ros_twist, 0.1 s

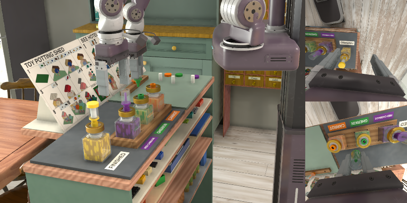R 428 5 1067, 0 -1 -100, 21 98 -1, 31. L 414 394 1154, 1 0 -100, 34 94 0, 94. Base. Camera 120 1490 1534, 16 -92 -36, -99 -15 -4

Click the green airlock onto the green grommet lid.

right_twist: {linear: {x: -0.026, y: 0.082, z: -0.030}, angular: {x: 0.00, y: 0.00, z: 0.00}}
right_gripper: {position: 0.019}
left_twist: {linear: {x: 0.000, y: 0.000, z: 0.000}, angular: {x: 0.00, y: 0.00, z: 0.00}}
left_gripper: {position: 0.094}
cmd_vel: {linear: {x: 0.000, y: 0.000}, angular: {z: 0.00}}
